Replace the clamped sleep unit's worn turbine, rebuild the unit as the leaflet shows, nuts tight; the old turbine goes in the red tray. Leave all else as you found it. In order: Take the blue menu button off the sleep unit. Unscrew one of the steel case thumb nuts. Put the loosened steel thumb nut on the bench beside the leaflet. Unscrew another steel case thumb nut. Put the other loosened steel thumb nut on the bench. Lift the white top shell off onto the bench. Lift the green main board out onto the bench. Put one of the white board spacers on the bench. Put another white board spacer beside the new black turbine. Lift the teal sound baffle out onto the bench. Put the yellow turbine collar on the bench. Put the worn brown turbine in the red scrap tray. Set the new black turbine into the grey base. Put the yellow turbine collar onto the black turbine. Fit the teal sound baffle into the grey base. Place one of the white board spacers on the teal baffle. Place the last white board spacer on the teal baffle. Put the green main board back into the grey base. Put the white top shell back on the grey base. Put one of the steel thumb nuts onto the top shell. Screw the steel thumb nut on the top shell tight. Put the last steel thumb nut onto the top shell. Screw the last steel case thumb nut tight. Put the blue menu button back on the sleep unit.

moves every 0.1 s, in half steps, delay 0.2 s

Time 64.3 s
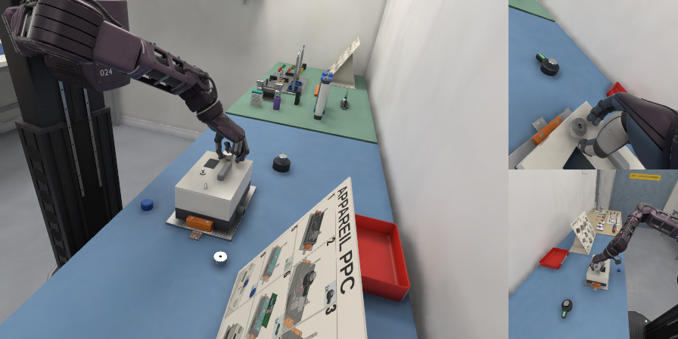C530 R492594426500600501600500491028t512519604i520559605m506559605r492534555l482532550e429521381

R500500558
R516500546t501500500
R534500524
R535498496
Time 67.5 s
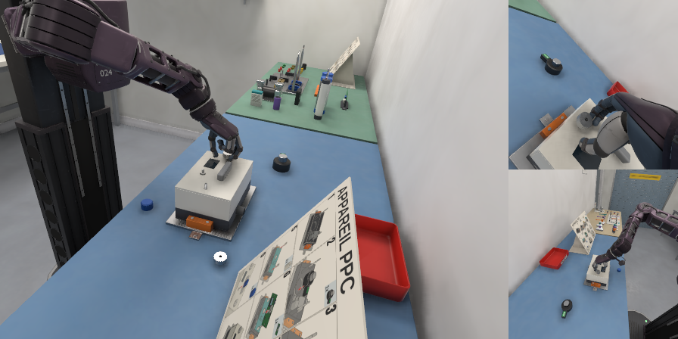C530 R490593431500600500600500491031t513519604i520565606m505560605r492534555l482532550e432521383

R537498509i500499500e521494524
R528498481e501498502
R507500464e482496484
R497500457e475502474
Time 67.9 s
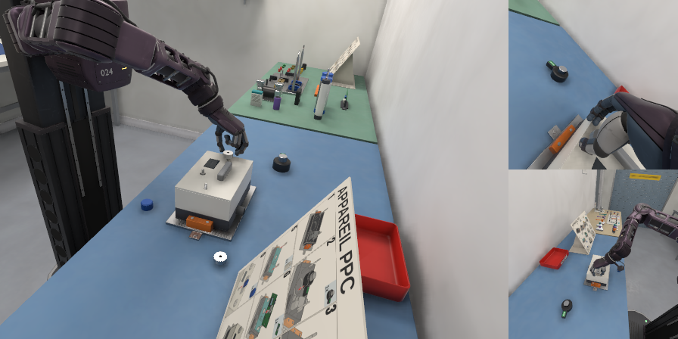C530 R496593436500600500600500491027t513519604i520559605m506560605r492534555l482532550e436521387

R496500452t495501500e472498474
R482500464t491504500
R468500485t492508499
R466498519t498503499
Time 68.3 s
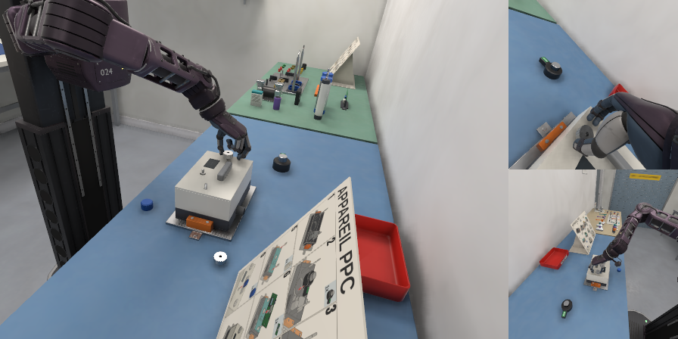C530 R495593428500600501600500491032t515514605i520559605m506559605r492534555l482532550e431520382

R479498544t501501500
R496500556t502499500
R507500558
R526498536i500495499
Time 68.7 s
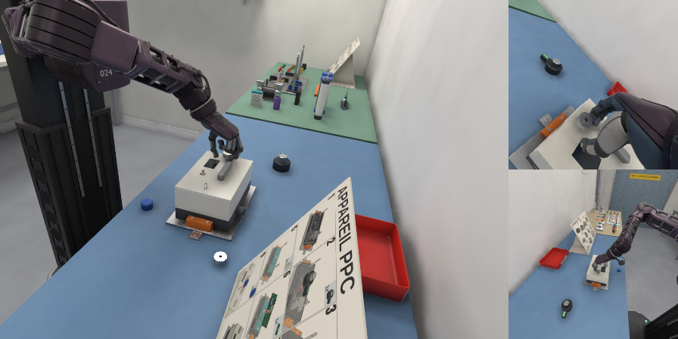C530 R490593431500600500600500491030t512520604i520565606m505560605r492534555l482532550e432521383

R539498510i500499500m500495499e521494524
R528500481m500499500e501496502
R506500465
R495498455
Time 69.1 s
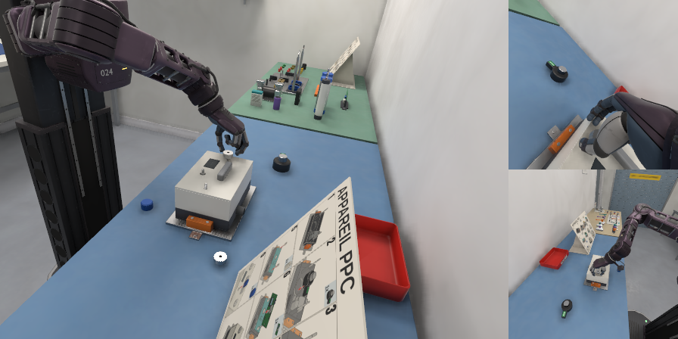C530 R496593436500600500600500491028t513519604i520559605m505559605r492534555l482532550e436521387

R496500452t495502500
R483500465t491505500
R467500487t493508499
R465498520t498503500
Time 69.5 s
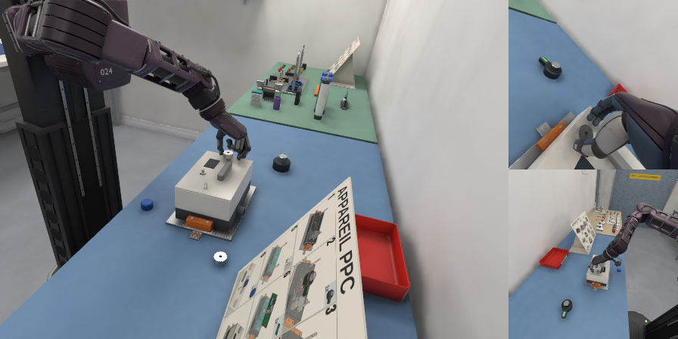C530 R495593428500600501600500491032t514515605i520560605m506559605r492534555l482532550e431521382

R478498543t501500500e515494516
R498498555t502499500e532494531
R509500557e535502531
R527500537i500494499e531502529
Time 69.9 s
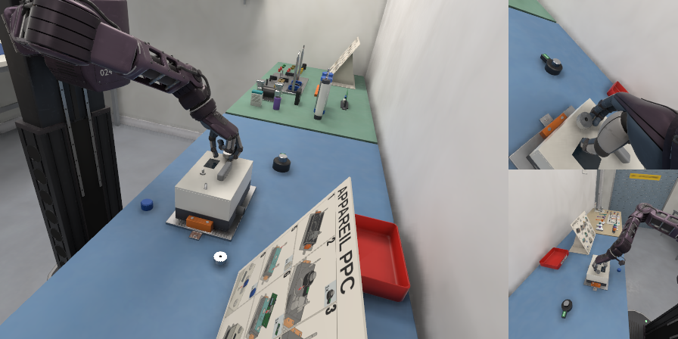C530 R490593431501600500600500491030t511520605i520565606m505560605r492534555l482532550e432520384

R537500509i500498500m500495499e518504516
R528498481i500499500m500499500
R506500465i500501500
R497500457
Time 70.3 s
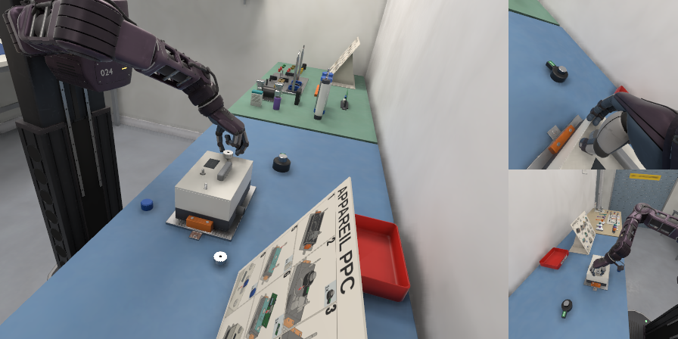C530 R496593436500600500600500491027t512519604i520559605m505559605r492534555l482532550e436521387

R496500452
R482500464t491505499
R466500486t492508499e475492481
R465500520t498503500
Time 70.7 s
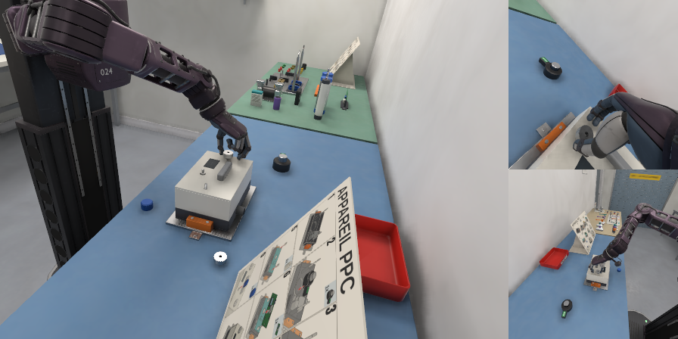C530 R495593428500600501600500491033t515514605i520559605m505559605r492534555l482532550e431521382

R479498544t501501500
R496498556t502499500
R509500557
R526500536i500495499
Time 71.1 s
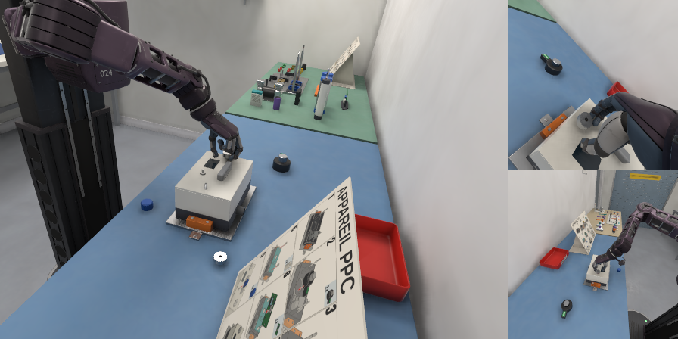C530 R490593431501600500600500491031t511520604i520565606m505560606r492534555l482532550e432521383

R539498508i500499500m500496499
R528498481
R506500465
R497500457e476492479
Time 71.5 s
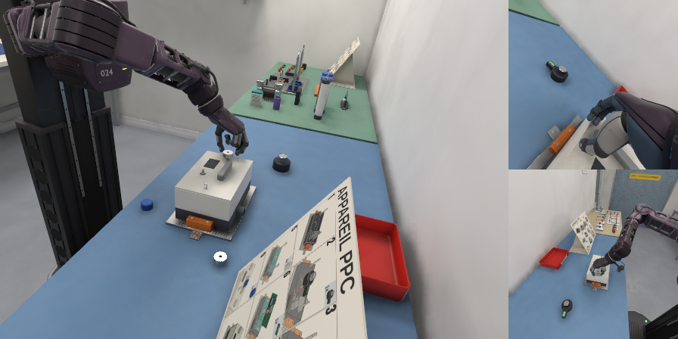C530 R496593436500600500600500491028t512519604i520559605m505560605r492534555l482532550e436521387

R500500454t496503500
R505500468t496507500
Rt498507499
Rt500502500
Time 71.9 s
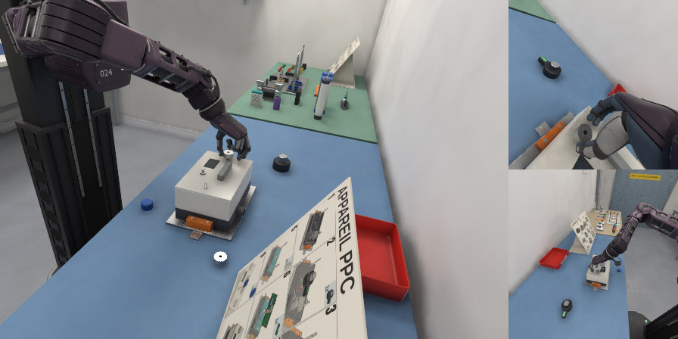C530 R496593428500600501600500491031t512516605i520560605m505559605r492534555l482532550e431521383

R498498504
Rt501499500
Rt501499500
R496500501
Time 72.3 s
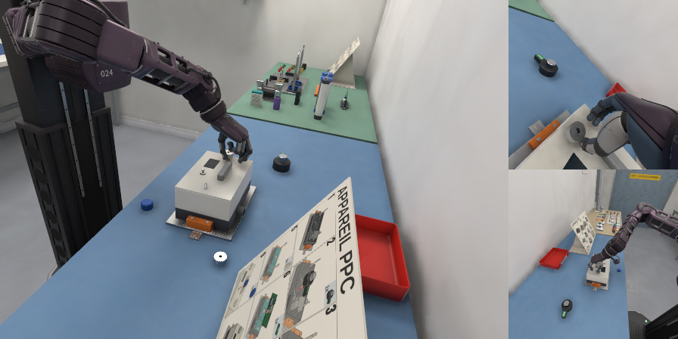C530 R496593427500600501600500491027t512520605i520560605m505559605r492534555l482532550e431520383

R478500502
R461498505
R463498524
R478498543
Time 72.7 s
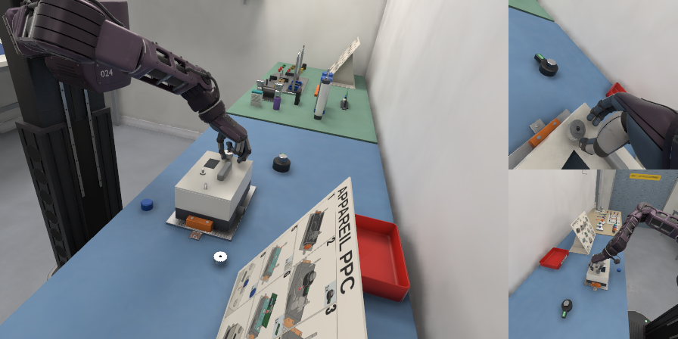C530 R494593427500600501600500491028t513519604i520560605m505559605r492534555l482532550e429521381

R498500555
R509502554i500494499
R524500534i500495499
R539498508i500499500m500496499e519498518
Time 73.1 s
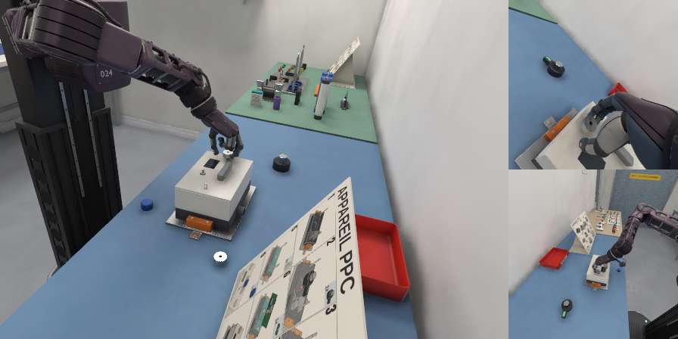C530 R491593434500600500600500491031t513519604i520561606m505564606r492534555l482532550e434522385

R528500481m500499500e502494503
R506500465
R497498457
R497498454t496502500
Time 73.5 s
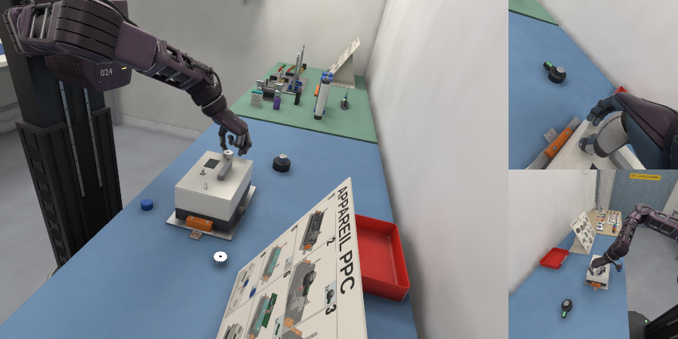C530 R496593434500600501600500491028t515518605i520559605m505559605r492534555l482532550e435521386

R492500473t495506499
R481500502t497507499
R484500525t500502500
R492500532499496498500
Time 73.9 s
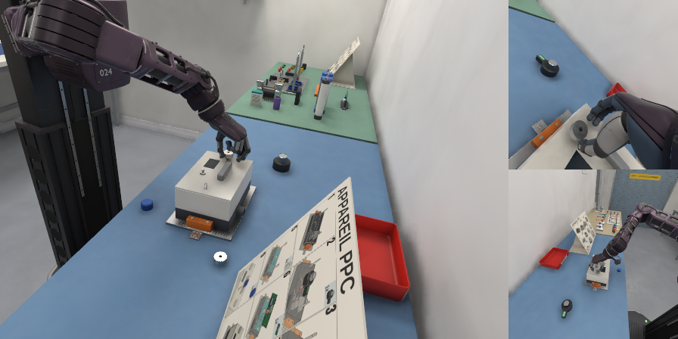C530 R494593427500600501600500491028t512518605i520559605m505559605r492534555l482532550e431521382

R499500524497470500500t501499500
R499500511500448500500e487484493
R498498501500458500500
hold
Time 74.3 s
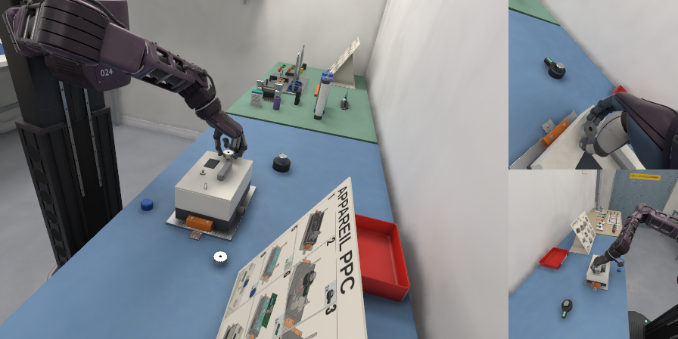C530 R493593432500600500600500504027t512519604i520559605m505559605r492534555l482532550e431520382

R501498504500496500500
hold
R500500503
Rt500505500i500495500m500495500
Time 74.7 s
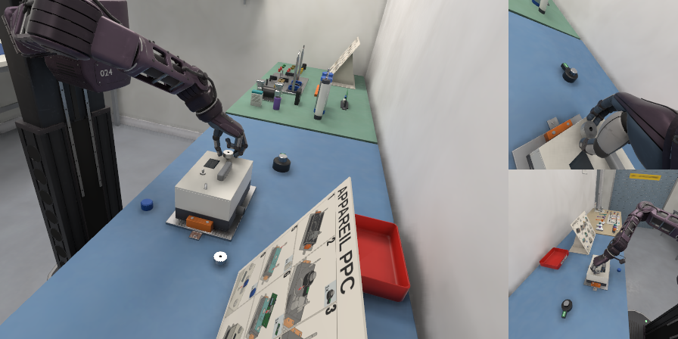C530 R493593432500600500598500517028t512519604i520559605m505559605r492534555l482532550e430519382

hold
Ri500495500m500495500
Rt500499500i500495500m500499500
Ri500494500
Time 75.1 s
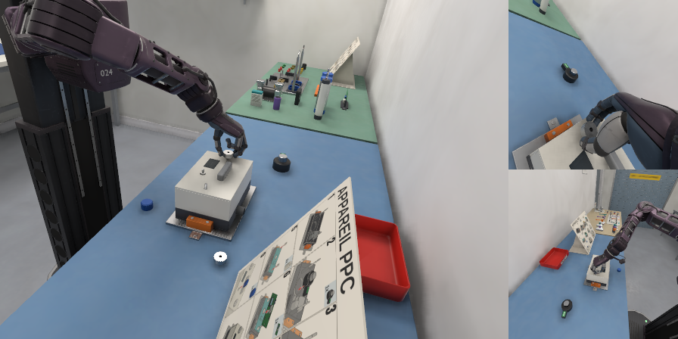C530 R493593432500600500598500517021t512522605i520556605m505556606r492534555l482532550e430519382

Rt501507498i499497499m500496498
Rt502515496i499496498m500493497r500500498l500501498
Rt501512497i499498498m500495498l501500498
Rt501512497i499496498m499495498r500500498
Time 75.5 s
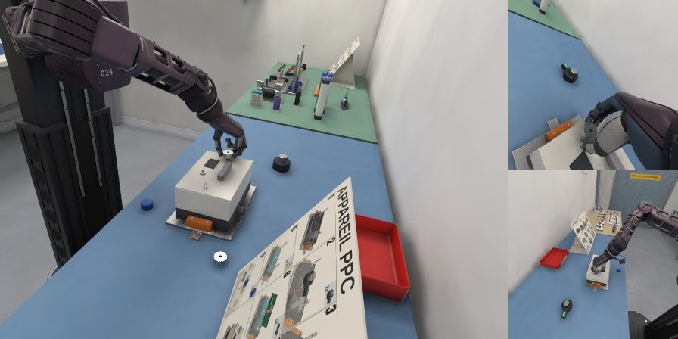C530 R493593432500600500598500517020t512521604i520553606m505555605r492534555l482532550e430519382

Rt501512497i499495499m499494498r500500498l501500498
Ri499495499r500500498
Rt500512497r500500498l500500498
R500498503r500500498l500500498
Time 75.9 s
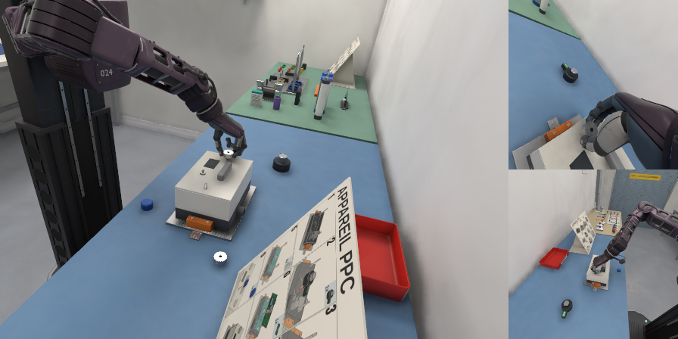C530 R493593432500600500598500517018t513523604i520553605m505555605r492534552l483533547e430519382

R500496503
R500494503r500500498l500501498
R500492503
Rr500500498
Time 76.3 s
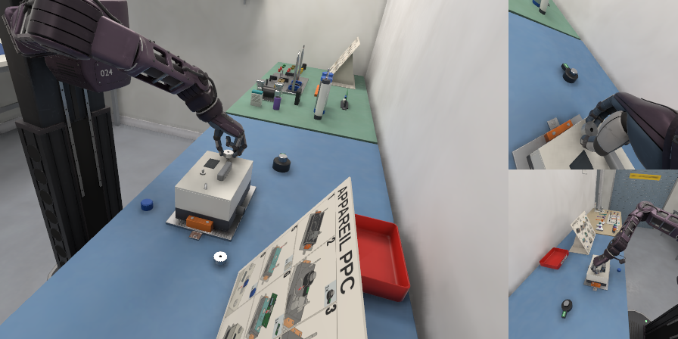C530 R493593432500600500598500517018t513523604i520553605m505555605r492534550l482533545e430519382

hold
hold
R498486501
R497474505t499511497r500501499l500501499
R485474520500496500500
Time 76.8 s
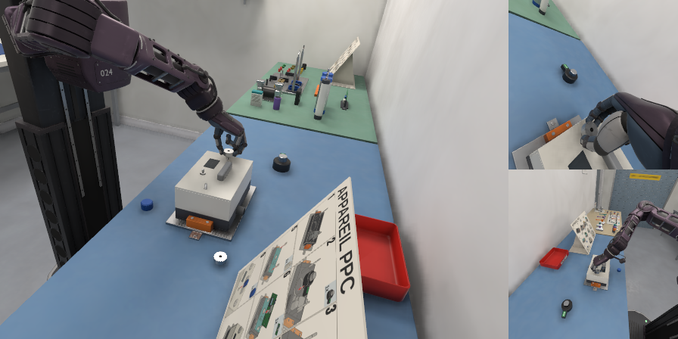C530 R493592432500600500598500517018t513523604i520553605m505555605r492534548l482534544e430518382

R471486538500490500500
R454506561500482500500
R441524577500476500500r499501499
R434538587500472500500e528530516
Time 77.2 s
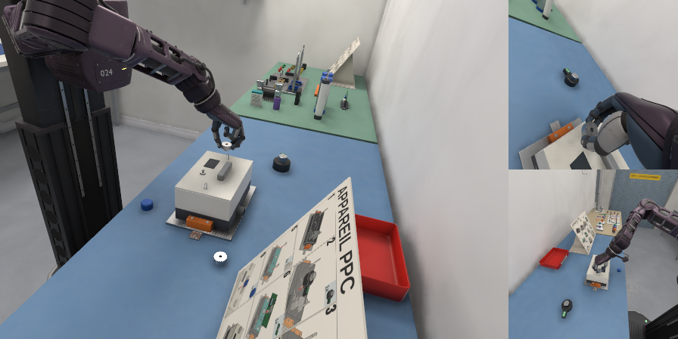C530 R489588436500600500598499522018t512523604i520553605m505555605r492535548l482535543e430516382

R434544585500474500500t500512497i499495498m500493497
R448548566500480500500t500511497
R463554547500486500500t500512497
R480568526m500494498
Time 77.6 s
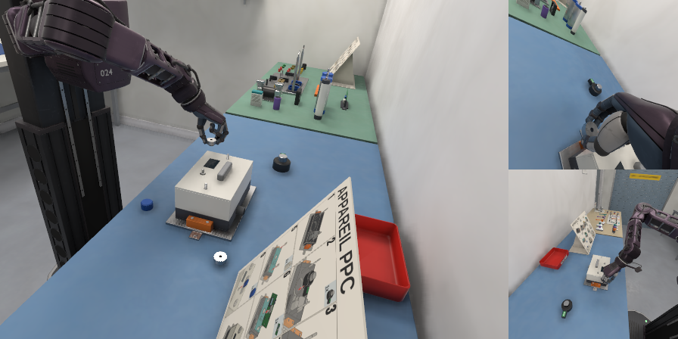C530 R477596452500600500592500538018t512523604i520553605m505555605r491536547l482535543e435524386

R491580512
R498580504t500512497e506566508
R501566502
R500546503t501513496m500492497
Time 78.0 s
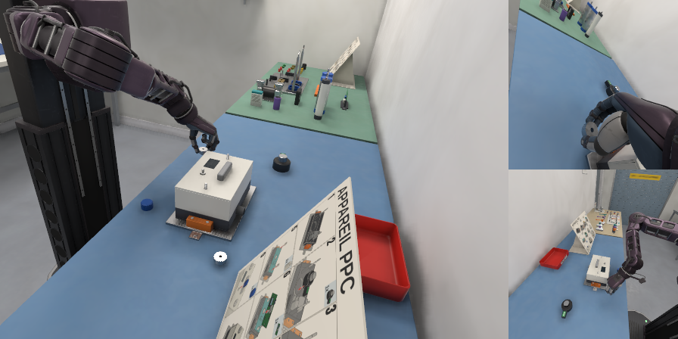C530 R474610457500600500591500542018t512523604i520553605m505555605r491536547l482535543e438538388

R500530503t501512497m500493498
R498514501500500500500
hold
hold
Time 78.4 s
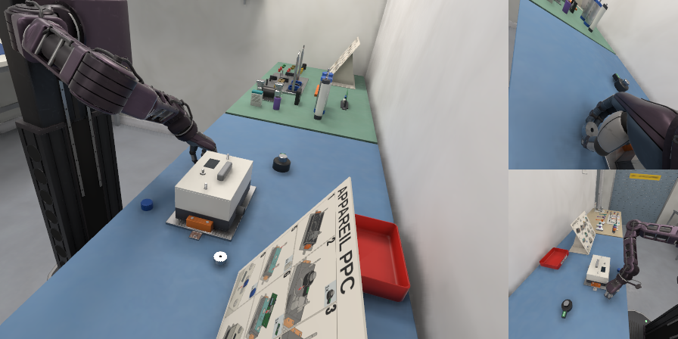C530 R474619457500600500591500542018t512523604i520553605m505555605r491536547l482535543e438544388

hold
Rt500506499i500498500m500496499
Rt500499500i500499500m500499500
Rt500498500i500502500m500502500
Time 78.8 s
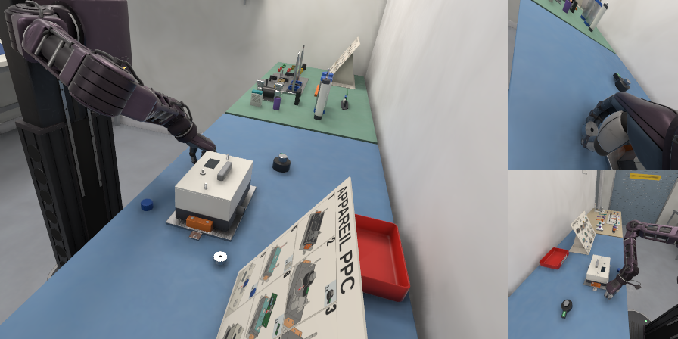C530 R474619457500600500591500542018t512523604i520553605m505555606r491536547l482535543e438544388

Rt500496500i500504500m500504500
Rt500491500i500511500m500511500r500500501l500500501
Ri500510500r501497503l501498502
Rt501494500m500506499r500498505l500498504
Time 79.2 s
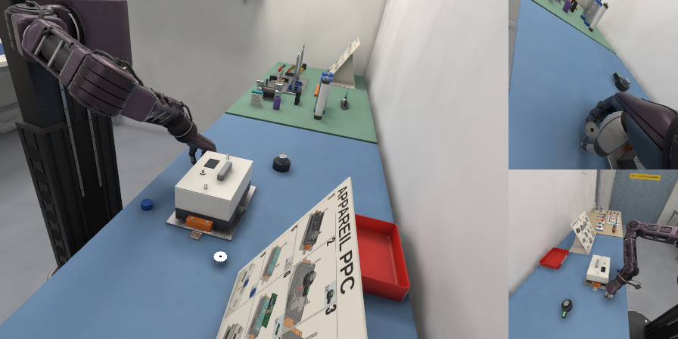C530 R473619457500600500591500542027t512519604i520558605m505560606r491536547l482535543e438544388

Ri500503500r500499503l500499503
Rr500500502l500500502
Rr500501503l501500501
Rl501500501
Rr500500504l500500501
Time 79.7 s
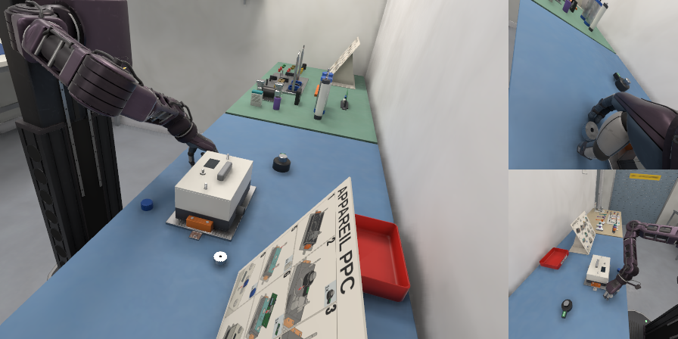C530 R473619457500600500591500542040t513513604i520565605m505566605r492534551l482533547e438544388

R500492503r500500502l500500501
R500480503l500500501
R500462503l500500501
R500448503l500500501
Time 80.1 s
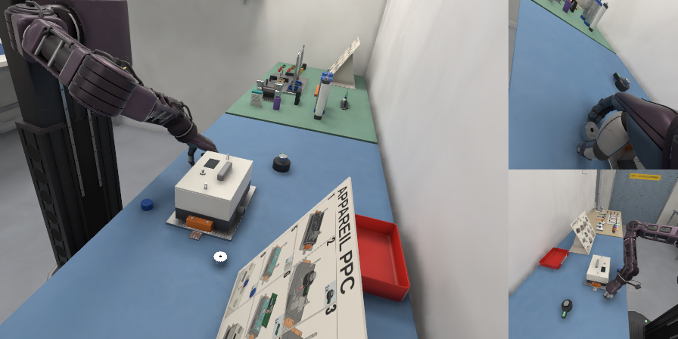C530 R473618457500600500591500542040t513513604i520565605m505566605r492534555l482533548e438542388

R501434502l500500501
R500426500e498428497
R504428489500504500500l501500501
R514438469500514500500
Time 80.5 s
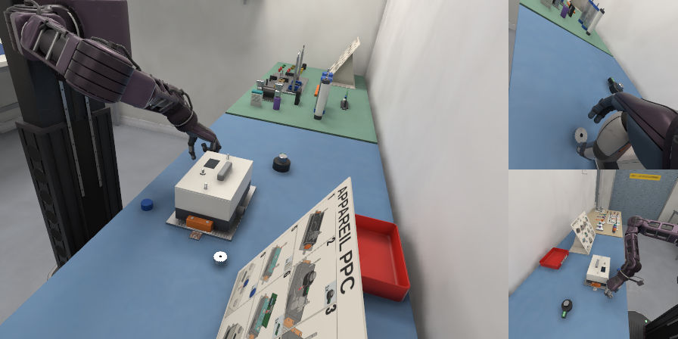C530 R474607457500600500591500542040t513513604i520565605m505566605r492534555l482533549e437532387

R524450446498524501500
R532456427498534501500
R535460419500538500500
R537464418500540500500e463468478
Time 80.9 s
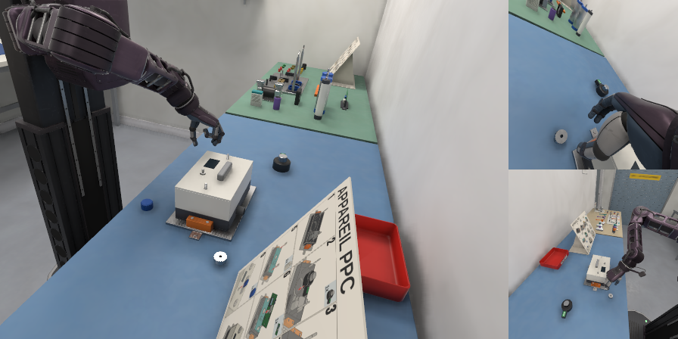C530 R477595449500600500595500532040t513513604i520565605m505566605r492534555l482533550e432522383

R537468418500540500500
R537472418500540500500
R537474418500540500500
R536480416497542500500
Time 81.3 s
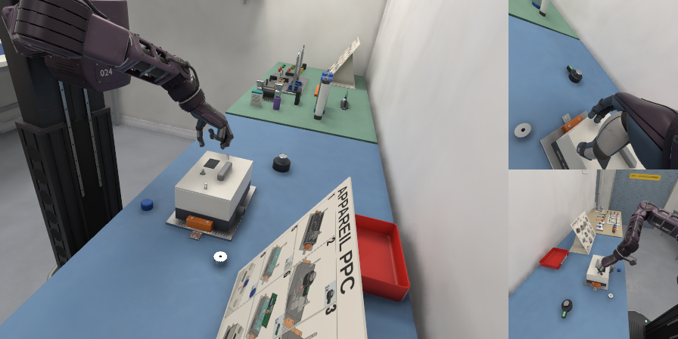C530 R484589432500600501600500505040t513513604i520565605m505566605r492534555l482533550e425517378

R532488427497536500500
R525500445497526500500
R516506465500516500500e499502498
R508506484
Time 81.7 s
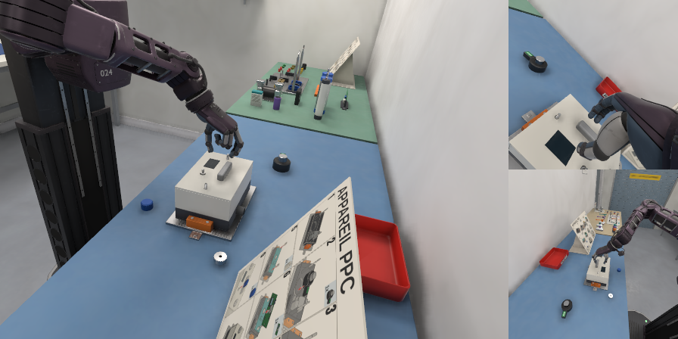C530 R491585416500600500598500479040t513513604i520565605m505566605r492534555l482533550e422517377

R502502496
hold
hold
hold
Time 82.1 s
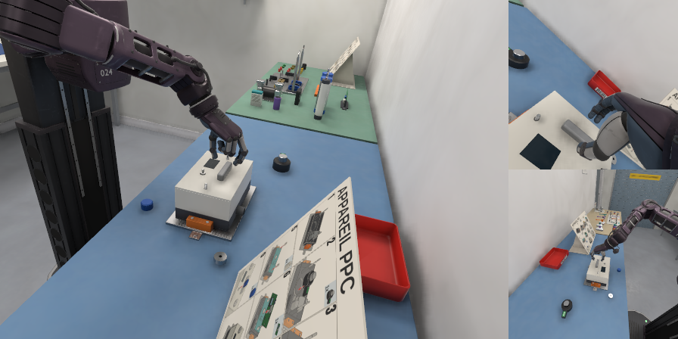C530 R492586412500600501597500474040t513513604i520565605m505566605r492534555l482533550e422517377

R500510503t500505500i500496500m500496500
R500520503
R500526503t500505500i500495500m500496500
R500526503t500504500i500496500m500496500
R498528501t500504500i500496500m500496500
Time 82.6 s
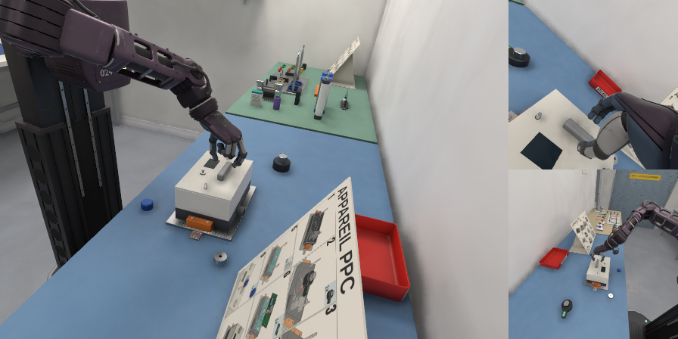C530 R492589412500600500597500474033t513516604i520562605m505562605r492534555l482533550e423519376

R498524501t500504500i500496500m501496500
R498516501t500504500i500496500m501496500
Rt500504500i500496500m500496500
Rt500504500i500496500m500496500
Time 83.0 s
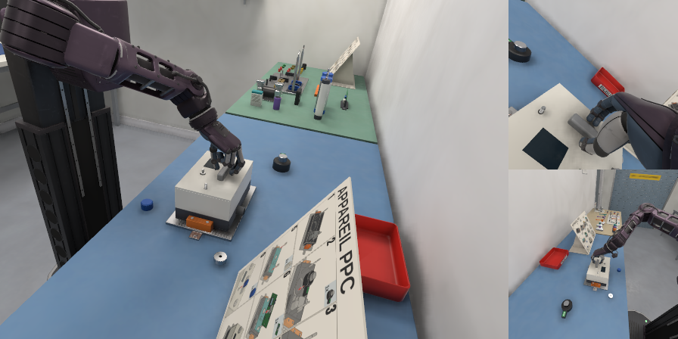C530 R492594412500600500597500474024t513521604i520557605m505558605r492534555l482533550e423523376

Rt500504500i500496500m500496500
Rt500504500i500496500m500496500
Rt500504500i500495500m500496500
Rt500499500i500501500m500496500
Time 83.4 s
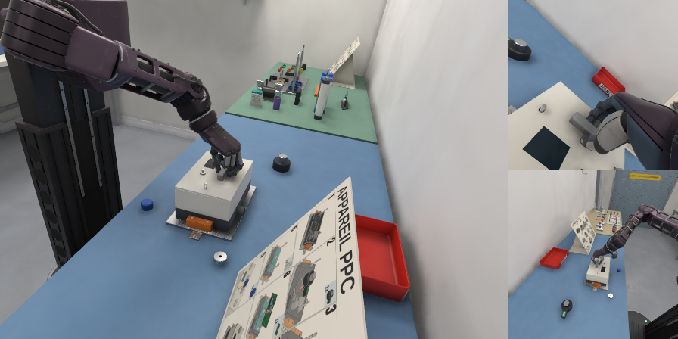C530 R492595412500600500597500474015t513525605i520553605m505553605r492534555l482533550e423523376

Rt500507498i499497499m500498499
Rt501516494i499493497m499495497r500500498l500500498
R500498503t502522492i498490497m499492496
R500488503r500500497
R500476503i498490496m500491496l501500498
R500456503r500500498e495470504
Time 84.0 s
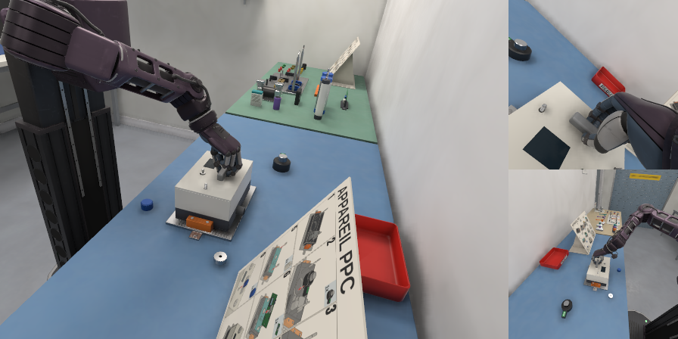C530 R492595412500600500597500474011t513528604i520551605m505551605r492534554l482533548e423522376

R500442503r500500498l501500498e491458505
R498432504
R498430504r500500498l500500498
R500436503
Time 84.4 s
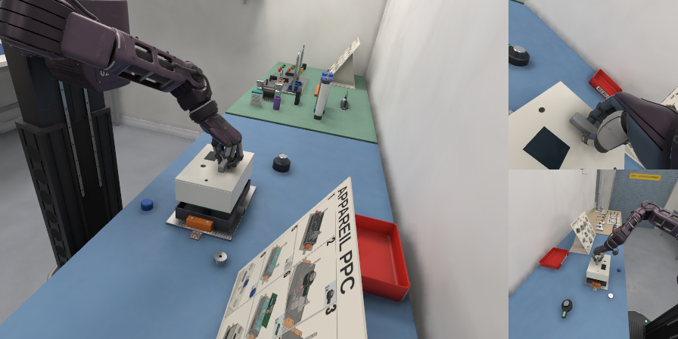C530 R493586412500600500597500474011t513527604i519551605m506551605r492534551l483533546e421516377

R500448503
R500468503r500501498l500501499
hold
hold
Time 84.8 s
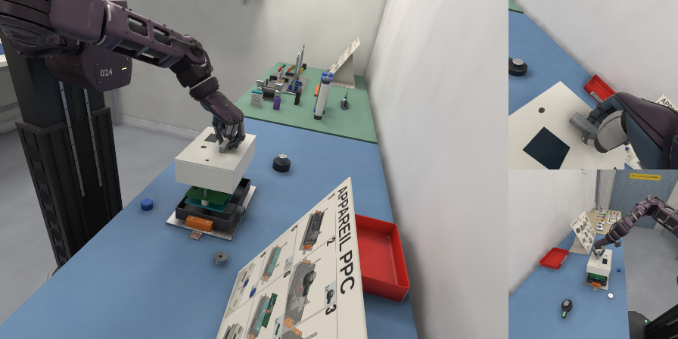C530 R492575412500600500597500474011t513527604i519551605m506551605r492534550l482533545e419510377

hold
R516492498i499491497r500501499l500501499
R535486493498502501500
R564488485e534498524
